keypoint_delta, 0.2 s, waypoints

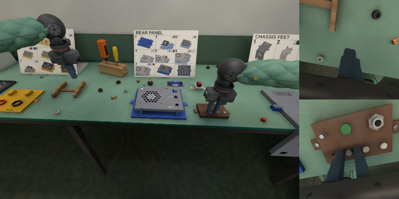R 294 431 411, 0 100 0, 100 0 -5, 19. L -369 319 536, 0 100 0, 100 0 -5, 0. Base. Head 3 41. Camera 468, 0 66 75, 100 0 0

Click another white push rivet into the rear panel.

R500503499499500501499500501 L500500500504500499495500500 B500500500 E501500
